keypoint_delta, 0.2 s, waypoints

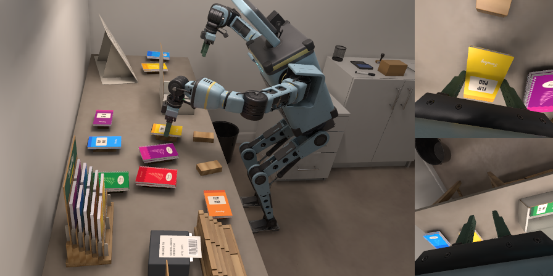R 51 702 1988, -22 98 -4, 14 -1 -99, 38. L -85 836 1369, -17 99 -1, -2 -1 -100, 75. Base. Camera 882, 6 53 84, 99 -10 0

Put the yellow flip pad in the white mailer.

R500500500 L501461501500501510500501490 B500500500
